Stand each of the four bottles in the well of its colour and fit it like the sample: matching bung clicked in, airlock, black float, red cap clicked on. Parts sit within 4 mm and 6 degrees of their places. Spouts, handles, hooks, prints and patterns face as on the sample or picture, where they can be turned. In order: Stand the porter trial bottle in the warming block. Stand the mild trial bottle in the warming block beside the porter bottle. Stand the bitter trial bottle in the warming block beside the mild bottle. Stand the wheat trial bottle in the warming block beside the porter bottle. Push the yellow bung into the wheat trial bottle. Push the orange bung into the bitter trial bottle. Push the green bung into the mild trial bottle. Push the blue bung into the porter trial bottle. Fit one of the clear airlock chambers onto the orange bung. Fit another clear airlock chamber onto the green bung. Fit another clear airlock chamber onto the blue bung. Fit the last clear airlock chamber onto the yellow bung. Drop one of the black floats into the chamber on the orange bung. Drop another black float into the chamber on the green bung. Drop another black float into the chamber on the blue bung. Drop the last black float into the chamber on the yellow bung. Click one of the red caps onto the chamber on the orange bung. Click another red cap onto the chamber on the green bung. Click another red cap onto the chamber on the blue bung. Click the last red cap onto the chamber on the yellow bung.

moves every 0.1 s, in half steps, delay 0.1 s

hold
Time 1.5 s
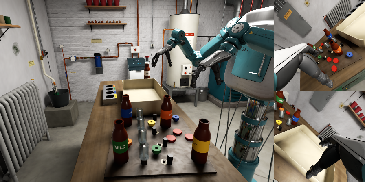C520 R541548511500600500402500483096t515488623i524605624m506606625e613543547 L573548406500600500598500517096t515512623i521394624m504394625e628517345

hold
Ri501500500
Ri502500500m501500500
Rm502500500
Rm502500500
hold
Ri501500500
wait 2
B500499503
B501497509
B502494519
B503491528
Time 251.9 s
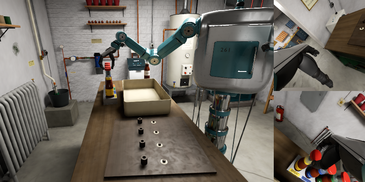C520 R449549506502600496402501483043t514517624i524576625m507575625e530537534 L628548370500600500536500593096t515512623i521394624m504394625e708517386

R501490498504500502500m500501500
hold
Rt500504500i500497500m500497500
Rt500509500i500491500m500491500
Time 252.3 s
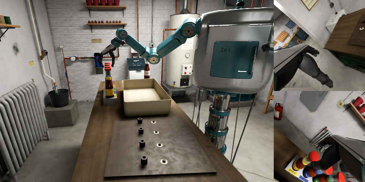C520 R449546506500600500402500483048t515515624i524578625m507578625e529535535 L628548370500600500536500593096t515512623i521394624m504394625e708517386

Rt500512500i500488500m500488500
Rt500511500i500488500m500488500
Rt500509500i500494500m500494500
Rt500503500i500496500m500496500
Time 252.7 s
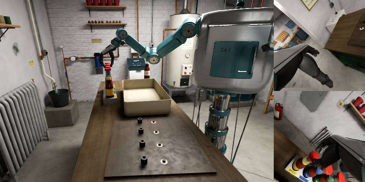C520 R449546506500600500402500483025t515526624i524566626m507567626e529535535 L628548370500600500536500593096t515512623i521394624m504394625e708517386

Rt500502500
Rt500504499i499496499m500496499
R500502500t500501500i500499500m500499500
R500508500i500501500
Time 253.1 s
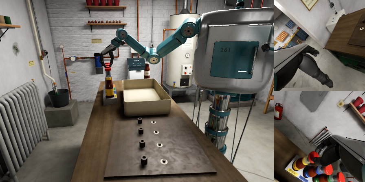C520 R449546506500600500402500483016t515531624i524562625m507562625e529535535 L628548370500600500536500593096t515512623i521394624m504394625e708517386

R500514500
R500516500i500501500
R500516500
R500520500
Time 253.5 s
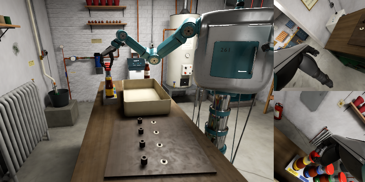C520 R449548506500600500402500483016t515531624i524562625m507562625e530536535 L628548370500600500536500593096t515512623i521394624m504394625e708517386

R499528502
R499534502m500501500
R499540502
hold
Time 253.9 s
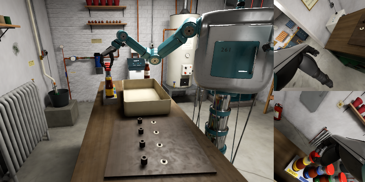C520 R449548506498600500402498482016t515531624i524562625m506561625e531537534 L629548370500600500536500593096t515512623i521394624m504394625e708517386

hold
Rt500504499i500498499m500498499
Rt501509498i499496499m500496499
Rt501514496i499494498m500494498
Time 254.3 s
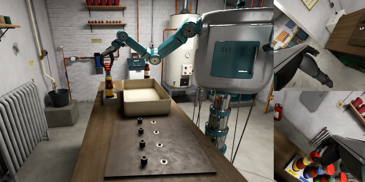C520 R449548506498600499402498482016t515531624i524562625m506562625e531537534 L629548370500600500536500593096t515512623i521394624m504394625e708517386

R497526501t502515496i499493498m499494498
R496506503m500497499
R496490503t501507499i500497500
R497476501t500499501i501502502m500502501
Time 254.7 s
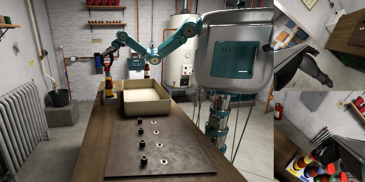C520 R450549506500600500402500483000t516543621i522554622m506555622e530537534 L628549370500600500536500593096t515512623i521394624m504394625e708517386

R503462499t500495502i501505502m500505502
R503448499t499481504i501517502m500517503
R509434500t499465504i501528502m500526503
R526424498t500464502i500529501m500529501
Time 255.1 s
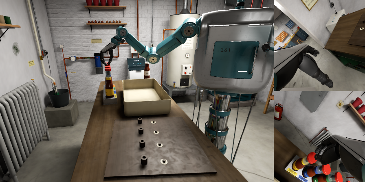C520 R450541506500600500402500483009t516538623i524562625m506562625e528534534 L628548370500600500536500593096t515512623i521394624m504394625e708517386

R542430498i500520499m500520499
R549448497m500511499e498486512
R538472498t500496499e505490516
R517490498
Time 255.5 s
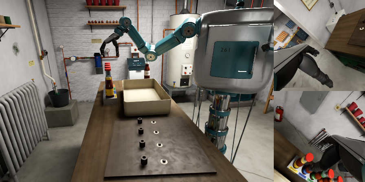C520 R457527506499600500402499483073t515503625i524591626m506591625e525530535 L628548370500600500536500593096t515512623i521394624m504394625e708517386

hold
R500502500
hold
hold
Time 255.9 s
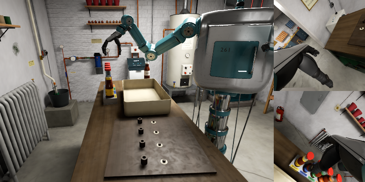C520 R459526505500600500402500483075t515502624i524592625m506592625e526529537 L628548370500600500536500593096t515512623i521394624m504394625e708517386

hold
hold
hold
hold
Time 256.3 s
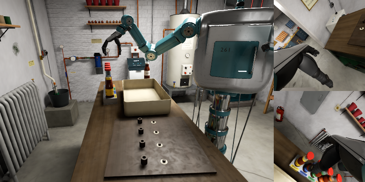C520 R459526505500600500402500483075t515502624i524592625m506592625e526529537 L628548370500600500536500593096t515512623i521394624m504394625e708517386

hold
hold
hold
hold
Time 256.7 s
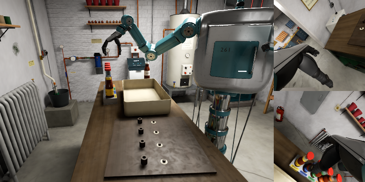C520 R459526505500600500402500483075t515502624i524592625m506592625e526529537 L628548370500600500536500593096t515512623i521394624m504394625e708517386

done
